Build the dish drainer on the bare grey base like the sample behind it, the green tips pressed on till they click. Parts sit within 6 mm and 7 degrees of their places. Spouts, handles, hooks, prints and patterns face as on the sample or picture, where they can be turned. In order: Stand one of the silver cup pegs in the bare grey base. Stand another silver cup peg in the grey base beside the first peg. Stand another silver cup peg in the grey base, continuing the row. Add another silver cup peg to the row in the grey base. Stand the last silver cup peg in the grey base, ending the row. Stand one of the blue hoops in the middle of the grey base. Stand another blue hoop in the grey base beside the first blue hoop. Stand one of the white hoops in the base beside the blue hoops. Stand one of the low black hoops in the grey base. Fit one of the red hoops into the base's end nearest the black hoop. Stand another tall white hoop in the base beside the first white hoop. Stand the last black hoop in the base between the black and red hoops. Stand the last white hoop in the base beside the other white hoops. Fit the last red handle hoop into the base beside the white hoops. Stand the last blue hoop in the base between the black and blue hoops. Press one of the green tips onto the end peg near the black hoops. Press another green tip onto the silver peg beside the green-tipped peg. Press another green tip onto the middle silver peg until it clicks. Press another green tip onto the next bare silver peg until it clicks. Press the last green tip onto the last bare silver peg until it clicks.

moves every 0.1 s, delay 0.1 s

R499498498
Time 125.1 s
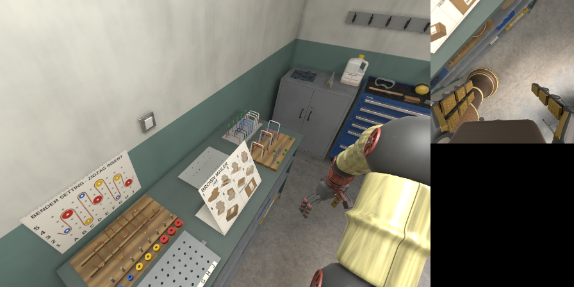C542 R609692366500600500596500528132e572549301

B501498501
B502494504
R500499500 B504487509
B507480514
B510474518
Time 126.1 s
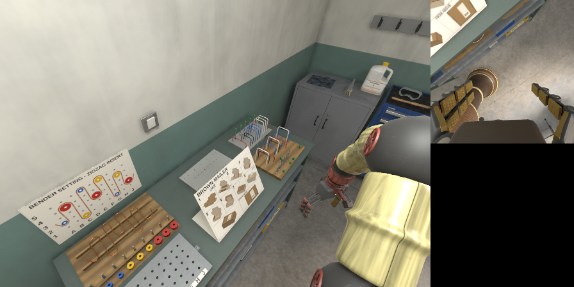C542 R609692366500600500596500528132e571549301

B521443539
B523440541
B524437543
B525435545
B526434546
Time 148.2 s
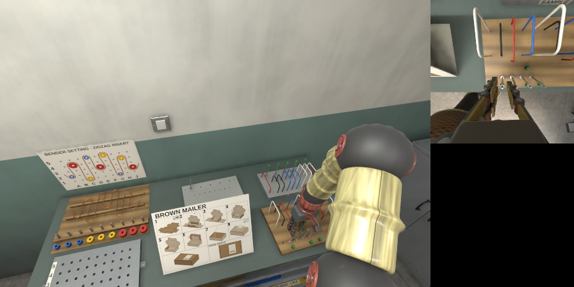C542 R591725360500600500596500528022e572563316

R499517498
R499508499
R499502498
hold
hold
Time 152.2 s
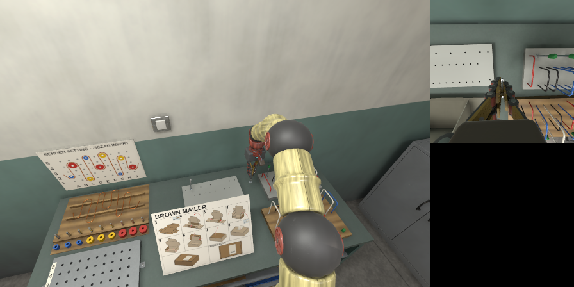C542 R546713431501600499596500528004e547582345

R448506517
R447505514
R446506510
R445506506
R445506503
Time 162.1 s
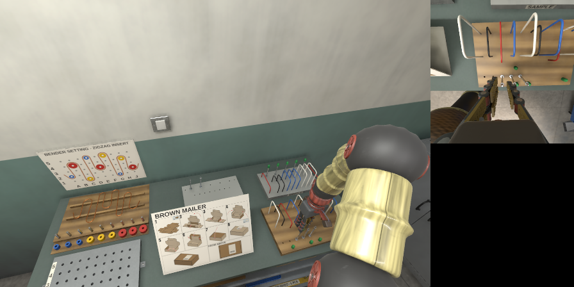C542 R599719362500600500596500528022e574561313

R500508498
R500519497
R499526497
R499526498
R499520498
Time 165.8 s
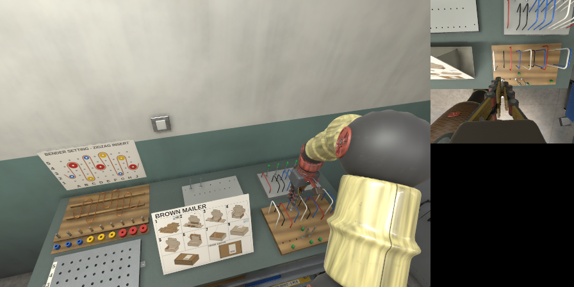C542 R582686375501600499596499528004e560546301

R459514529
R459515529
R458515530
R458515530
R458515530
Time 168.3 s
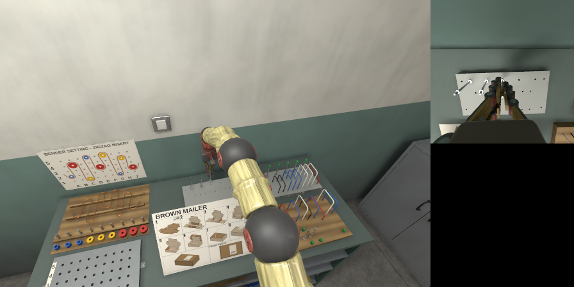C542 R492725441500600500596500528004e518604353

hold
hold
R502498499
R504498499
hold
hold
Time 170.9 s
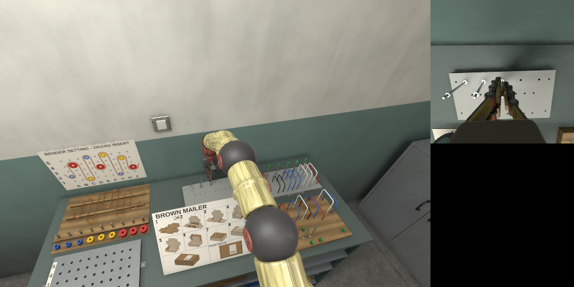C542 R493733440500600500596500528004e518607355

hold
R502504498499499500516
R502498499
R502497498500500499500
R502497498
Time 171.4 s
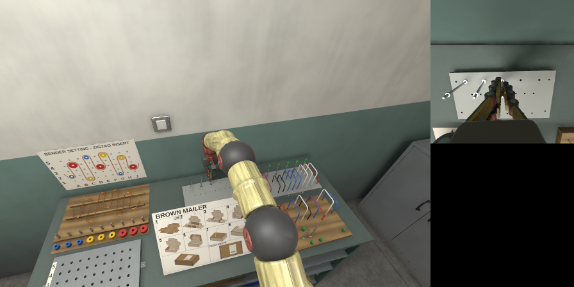C542 R493732440500600499596501529004e518608354

R502497497501500500500
hold
hold
hold
R500488500
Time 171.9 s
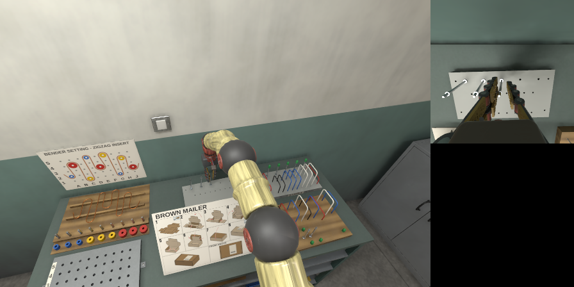C542 R494732439500600500596500529022e518606353

R501475499
R502459499
R506452496
R517454489
R531464479
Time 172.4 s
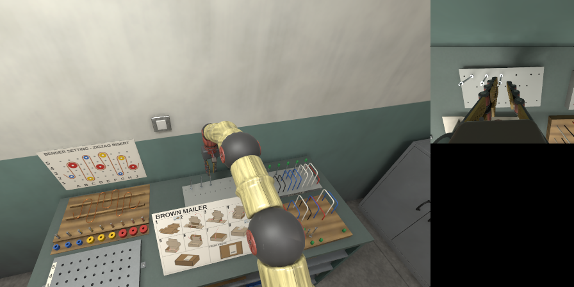C542 R495715438500600500596500529022e520596350

R541478472
R546489469
R548497468
R547499469
R547500468
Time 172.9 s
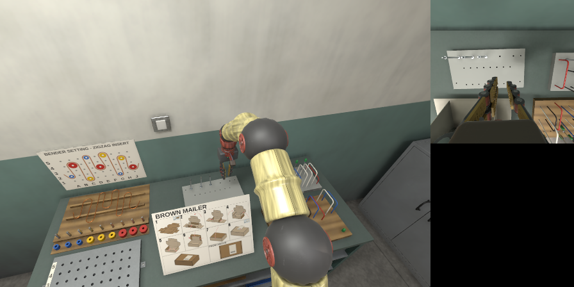C542 R517708424500600500596500529022e531578340

R547499467
R547499467
R547499468
R546499468
R546499468
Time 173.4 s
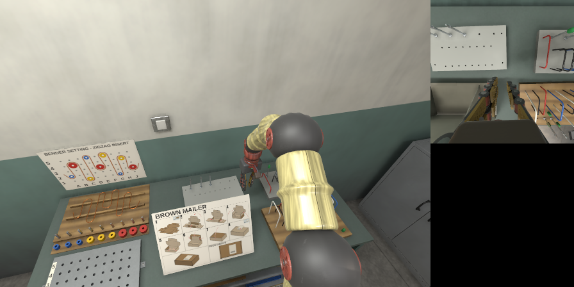C542 R543708407500600500596500529022e544568332

R546499468
R546499467
R546499467
R546499468
R545499468
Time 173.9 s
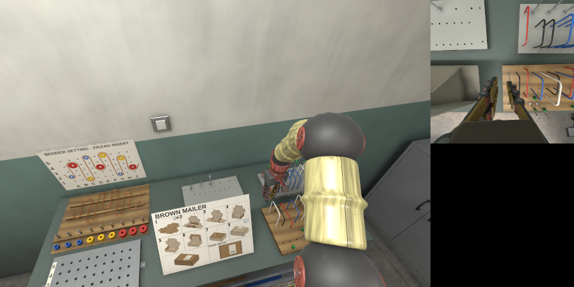C542 R568709391499600500596501529022e556562323

R545499468
R546499468
R546499467
R545502468
R543505469
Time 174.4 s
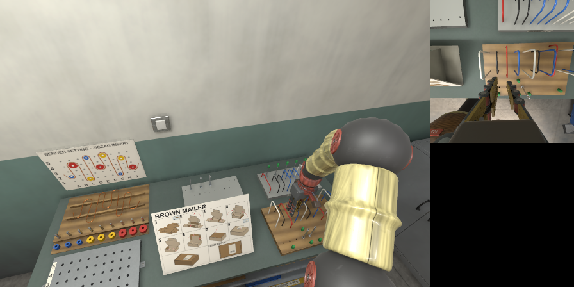C542 R593709374499600500596501529022e568559315

R536511474
R527516481
R515517489
R506514495
R501507498
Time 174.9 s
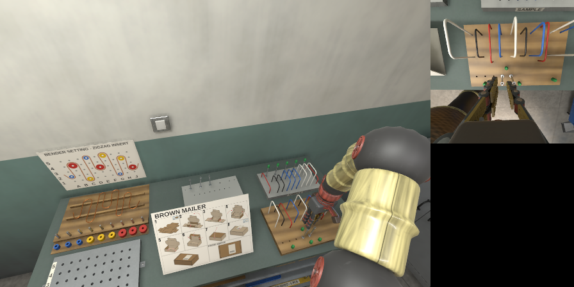C542 R608717365499600500596501529022e578562313

hold
hold
R500498498
hold
hold
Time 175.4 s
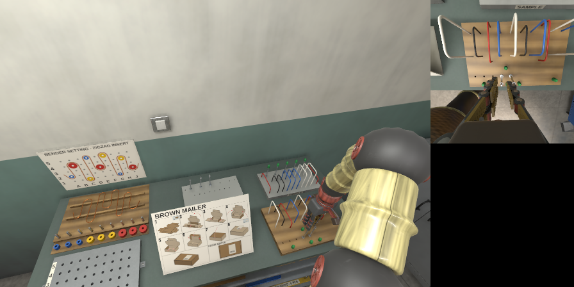C542 R608718364500600500596500529022e579563314

R498498499
hold
hold
hold
R499499499
hold
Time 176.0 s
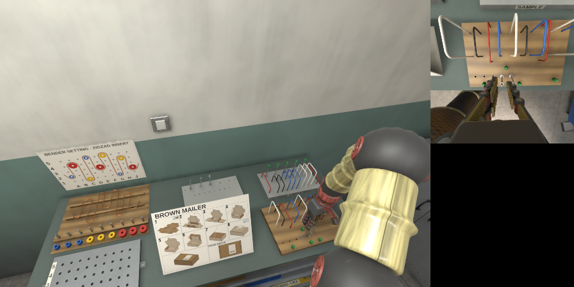C542 R608718364500600499596500529022e579563314

R499504498
R499514498
R499522497
R499526498
R499523498
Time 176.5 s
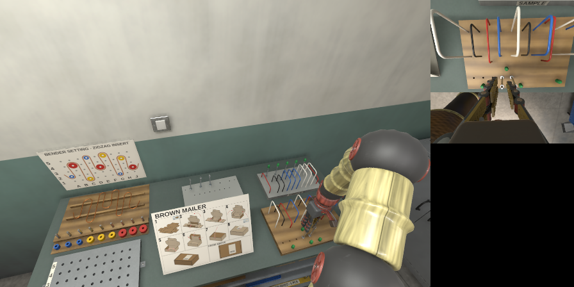C542 R608724364500600499596500529022e581567317

R499517498
R499509498
R499502498
hold
hold
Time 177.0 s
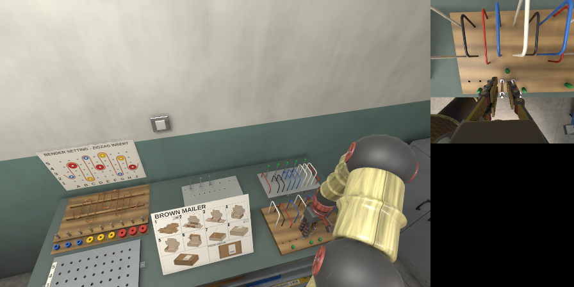C542 R608733364500600499596500529022e583573320

hold
R500499499500500500478
hold
R499498499
hold
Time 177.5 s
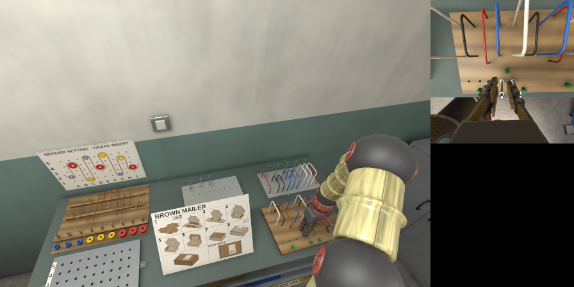C542 R608733364500600499596500529022e583573320

hold
hold
hold
hold
hold
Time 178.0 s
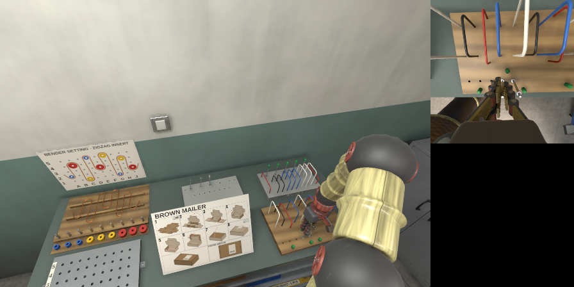C542 R608733364500600499596500529005e583573320

hold
hold
hold
R500488499
R500476499
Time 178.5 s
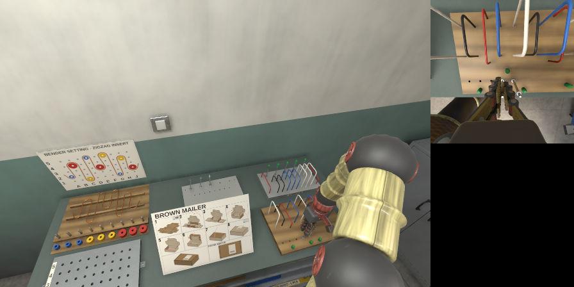C542 R608733364500600499596500529004e583573320

R499462499
R499453499
R500446499
R500444499
R499444501
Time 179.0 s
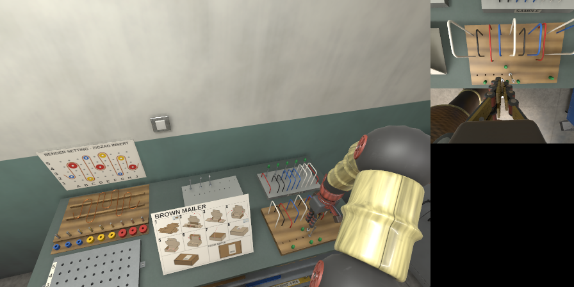C542 R608710364501600500596499529004e577560310

R495447504
R483457513
R471469523
R462485531
R458496534
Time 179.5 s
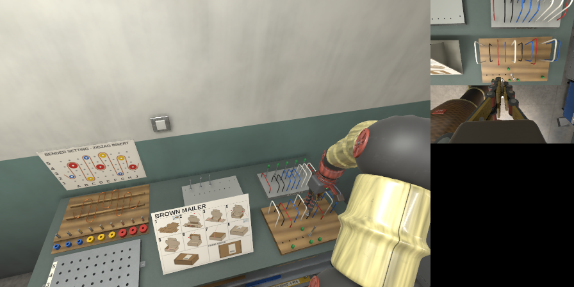C542 R599688372501600499596499529004e567549302

R457503534
R458504533
R458505532
R458505533
R458505533
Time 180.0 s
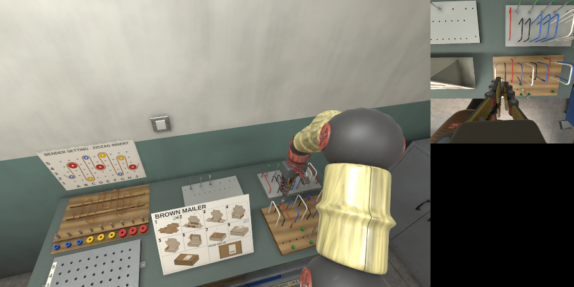C542 R577690389501600499596500529004e560552312

R458505534
R458505534
R458505533
R458505533
R458506533
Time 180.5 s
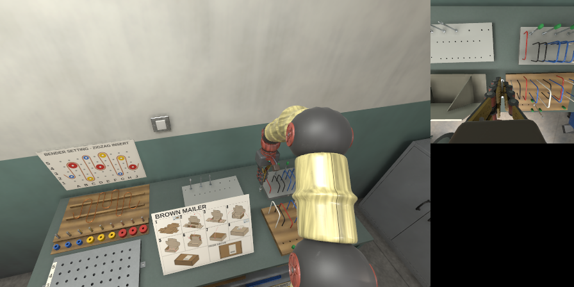C542 R554694408501600499596500529004e551560324

R458505533
R458505533
R458505533
R459505533
R459506533
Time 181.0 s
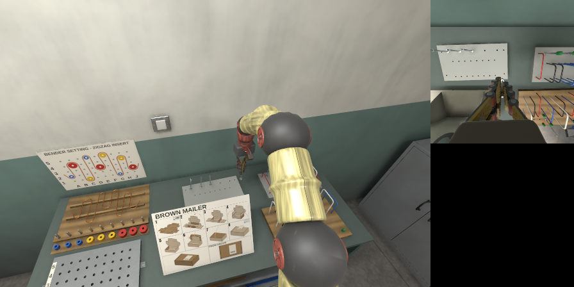C542 R531697426501600499596500529004e540571336

R459507533
R460511532
R464517530
R472530523
R482540514
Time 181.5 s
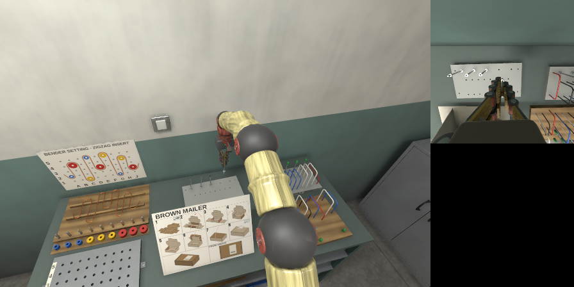C542 R510705443501600499596500529004e529588348

R493541505
R500535500
R502525498
R502517498
R502507499
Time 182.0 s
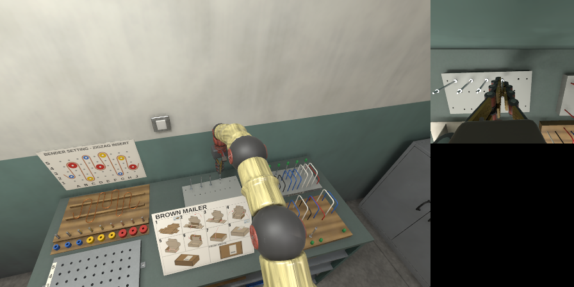C542 R507724445500600499596500529004e526603354

hold
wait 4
R501498498
R502498498
hold
hold
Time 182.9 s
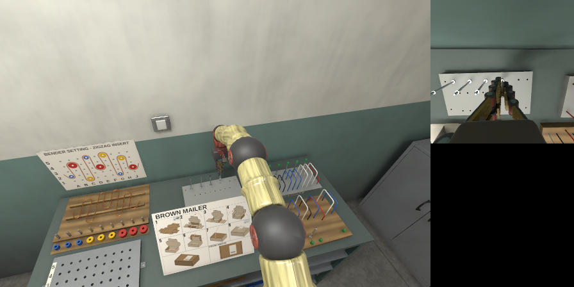C542 R507725445500600500596500529004e526605355

hold
R501499496
R502500493
R502501493
R501501495
R501502497
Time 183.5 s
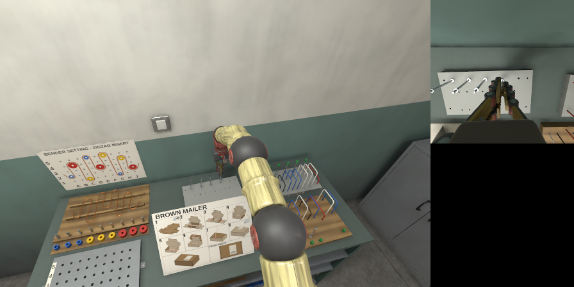C542 R508726443500600500596500529004e526603354

R501504498
R501505498
R501505498
R501503498
hold
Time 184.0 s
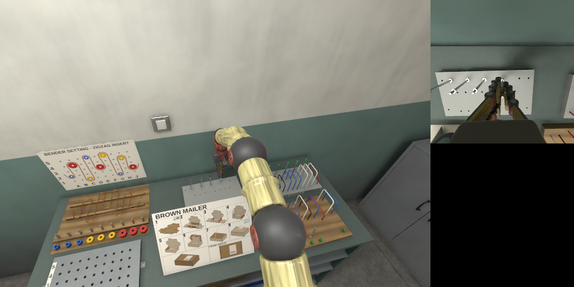C542 R508728443500600500596500529004e526605355

hold
R501505498
R501509497
R501511497
R501513496
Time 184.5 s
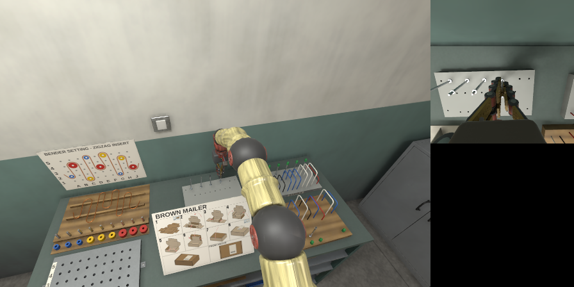C542 R508730444500600500596500529004e526606356

R501514496
R502514496
hold
hold
R501503497500500500516
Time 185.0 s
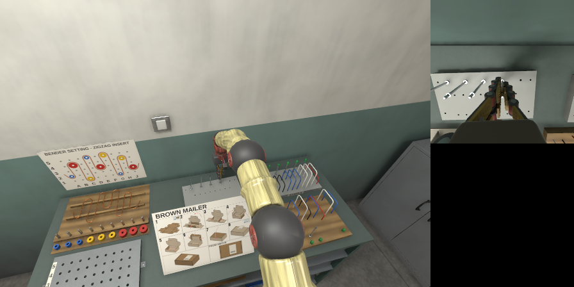C542 R507733444500600500596500529004e526608357

R501498498
R501497498
hold
hold
hold
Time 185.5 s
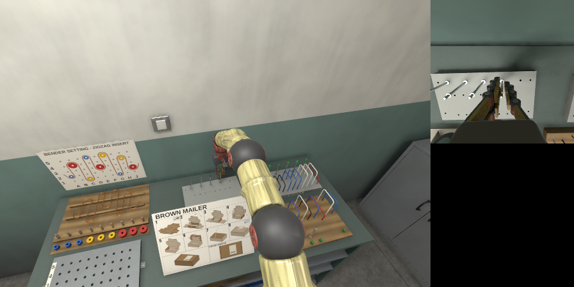C542 R508732443500600500596500529015e526607355

hold
hold
hold
R501487499
R501475499
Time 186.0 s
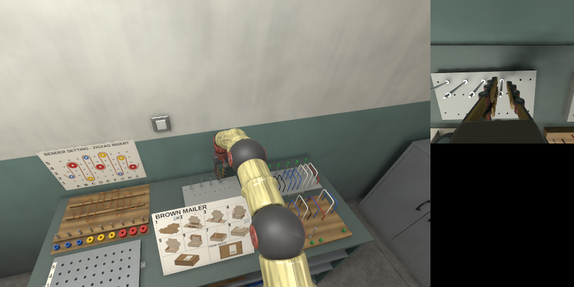C542 R508732443500600500596500529022e526607355

R501460499
R504453496
R516454489
R529464479
R539478472
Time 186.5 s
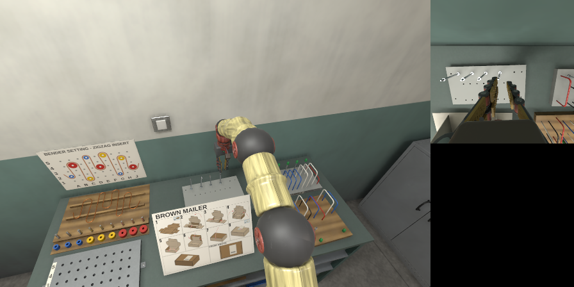C542 R512711440500600501596500529022e529592350

R543488469
R545495467
R545498467
R545499467
R544498466
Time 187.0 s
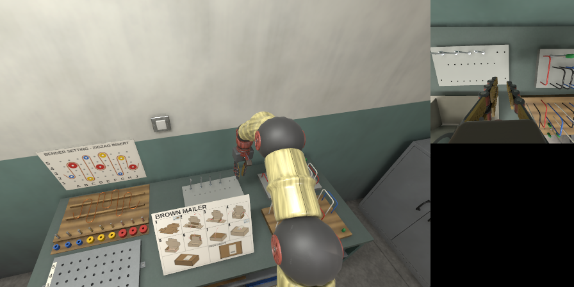C542 R535708424500600500596500529022e540577340

R544498466
R544498466
R544499467
R544498467
R544499466
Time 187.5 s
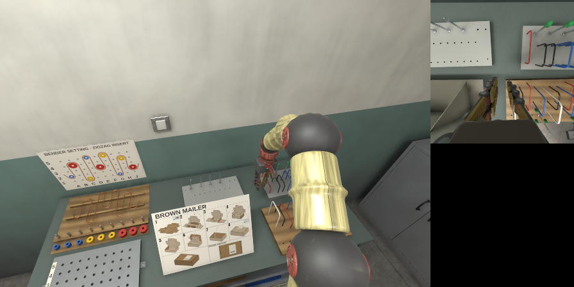C542 R559708407499600500596500529022e552568331

R544498467
R543498466
R543498467
R544498467
R544499467
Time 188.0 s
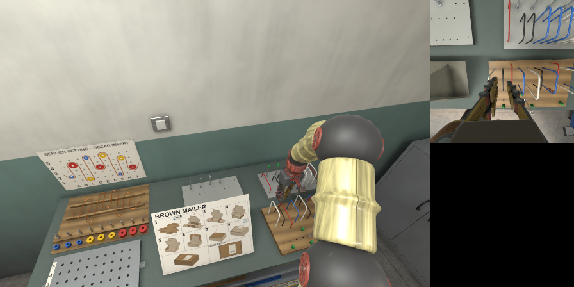C542 R584708390499600500596501529022e563562322

R543499466
R543499466
R543502467
R541506469
R533513475
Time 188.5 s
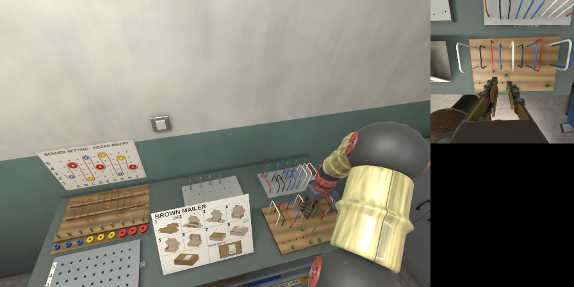C542 R608709373499600500596501529022e575560314

R523519481
R512519489
R505515496
R501507499
R499501498
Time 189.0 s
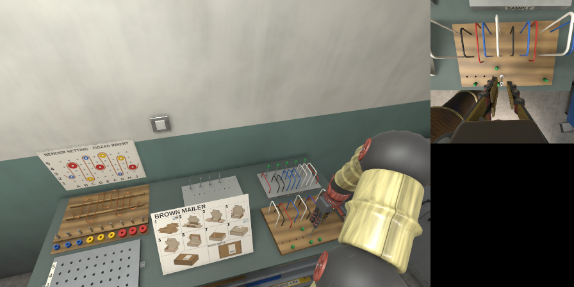C542 R617718367500600500596500529022e583565314

hold
hold
hold
hold
R498499500
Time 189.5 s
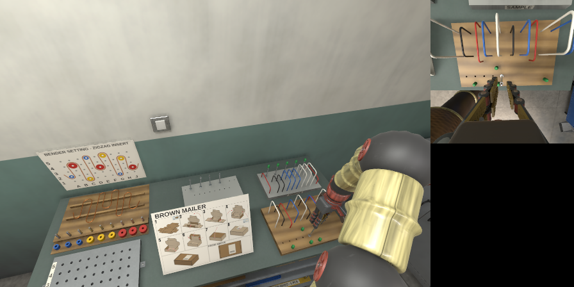C542 R617718367500600500596500529022e583565314

hold
R498498499
hold
hold
hold
R499509498
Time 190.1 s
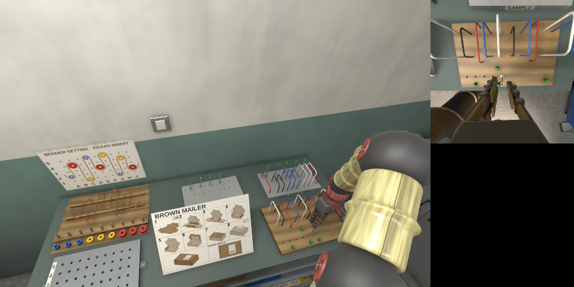C542 R616718367500600500596500529022e583565314

R499520497
R499526497500501500500
R500525499
R499520499
R499513498
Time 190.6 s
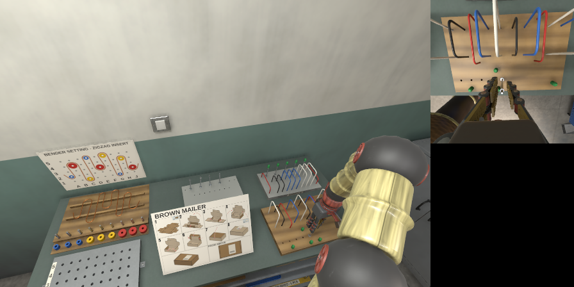C542 R616730366500600499596500528022e586572319

R499504498
hold
hold
hold
R500499499500500500478
hold
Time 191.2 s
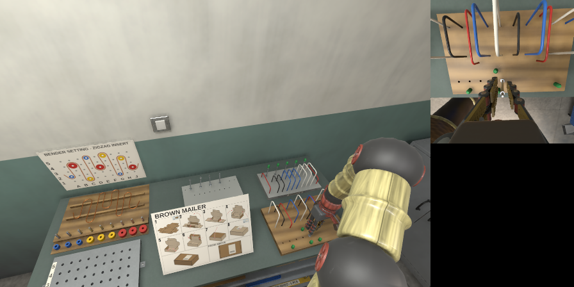C542 R616733366500600500596500528022e587575320

R499498499
hold
hold
hold
hold
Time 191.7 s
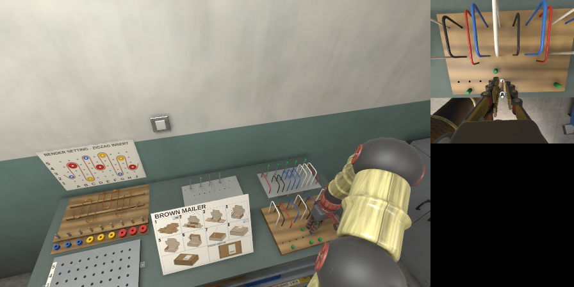C542 R616733366500600500596500528012e587575320

hold
hold
hold
hold
hold
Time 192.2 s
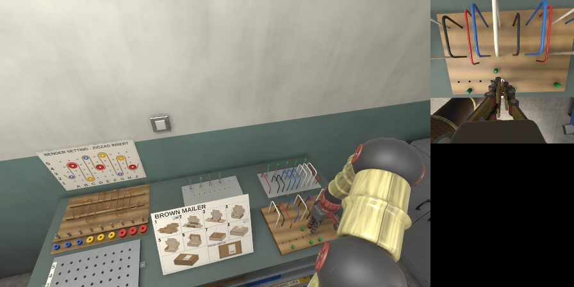C542 R616733366500600500596500528005e587575320

R499489499
R500477499
R500463499
R499453499
R499447499
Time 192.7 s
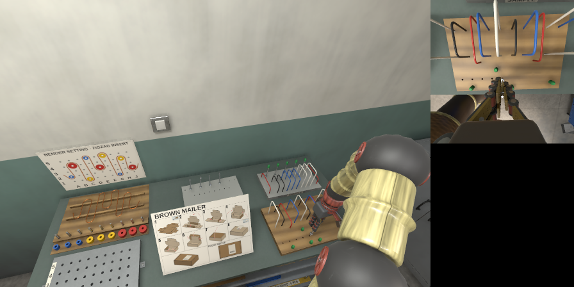C542 R616725366500600500596500528004e584569316

R498446501
R492451507
R483458515
R472476525
R463492532
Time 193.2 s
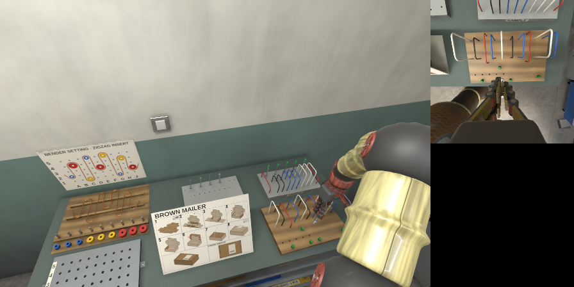C542 R613699370500600500596500528004e575555307

R460505534
R461508535
R461510533
R461510533
R461510532
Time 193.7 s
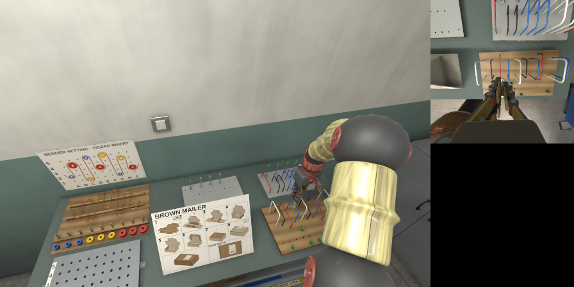C542 R593700387501600499596500528004e567559317

R461510533
R460511533
R460511534501499500500
R461511534
R461511534
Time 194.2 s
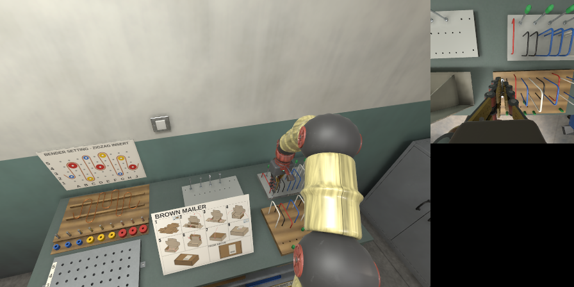C542 R571707406501600499596500528004e558567330

R461511533
R462510533
R462510533
R461511533
R461510534
